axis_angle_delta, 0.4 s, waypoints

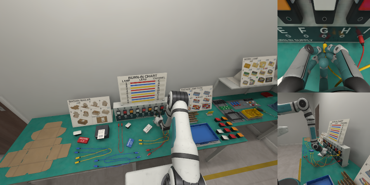R 672 -125 64, 78 0 -63, -50 -59 -63, 18, tips 0 -16 146, 17 -5 147, 10 8 144, 12 -17 93, -2 -2 139. Base. Camera 27 172 1010, 76 -12 -64, -16 -99 0

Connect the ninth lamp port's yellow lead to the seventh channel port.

position: 1.5 0.3 -0.1; rotation: 0.01 0.03 -1.00 2.3; gripper: 0.3; thumb: 0.0 0.0 0.0; index: -0.2 0.1 -0.1; middle: -1.1 -0.8 -0.8; ring: 0.0 -0.1 0.0; little: 1.2 0.5 -1.0
base: 0.0 0.0 0.0
